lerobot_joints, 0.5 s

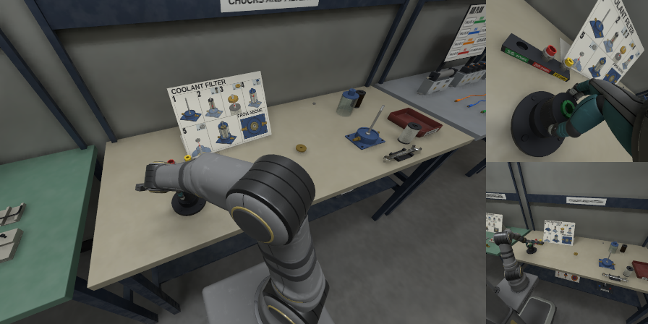R joints -33 11 1 113 -46 47 93, 458 164 70, 0 1 -100, 87 -49 -1, 51, tips 13 8 105, 20 72 106, 5 71 105. Torso joints 514. Base. Camera 14 129 608, 65 -26 -71, -37 -93 0
{"j1.pos": -32.9, "j2.pos": 11.4, "j3.pos": 0.9, "j4.pos": 112.7, "j5.pos": -46.1, "j6.pos": 47.0, "j7.pos": 92.8, "grip.pos": 63, "thumb_x.pos": 13.5, "thumb_y.pos": 7.8, "thumb_z.pos": 104.7, "index_x.pos": 20.3, "index_y.pos": 71.7, "index_z.pos": 105.5, "middle_x.pos": 4.9, "middle_y.pos": 71.1, "middle_z.pos": 105.2, "t1.pos": 514.2, "forward.pos": 0.0, "left.pos": 0.0, "turn_left.pos": 0.0}

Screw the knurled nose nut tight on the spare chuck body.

{"j1.pos": -36.7, "j2.pos": 36.9, "j3.pos": -4.2, "j4.pos": 75.3, "j5.pos": -24.4, "j6.pos": 93.6, "j7.pos": 135.9, "grip.pos": 45, "thumb_x.pos": 16.6, "thumb_y.pos": 34.0, "thumb_z.pos": 99.7, "index_x.pos": 18.5, "index_y.pos": 57.0, "index_z.pos": 104.3, "middle_x.pos": 5.2, "middle_y.pos": 58.6, "middle_z.pos": 102.9, "t1.pos": 514.3, "forward.pos": 0.0, "left.pos": 0.2, "turn_left.pos": 0.0}
